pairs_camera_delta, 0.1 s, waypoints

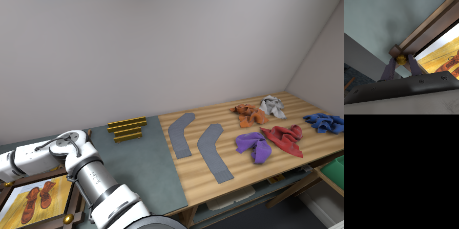R -589 387 359, 1 77 64, 24 -62 75, 35. Base. Camera 1431, 0 -77 -64

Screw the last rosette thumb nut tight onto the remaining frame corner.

position x=+0 y=-1 z=+0 rotation rx=-0.1 ry=-34.1 rz=-28.1 | base forward=+0 left=+0 turn_left=+0.0
